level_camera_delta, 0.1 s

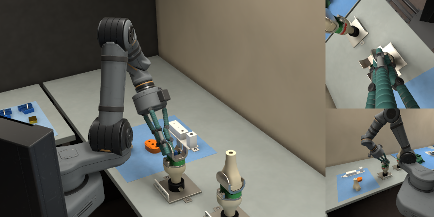R -35 918 1451, 29 78 -56, -89 1 -46, 14. Base. Camera 1081, -3 47 88, 100 5 0

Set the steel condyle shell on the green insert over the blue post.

R500500500500500500511 B500500500
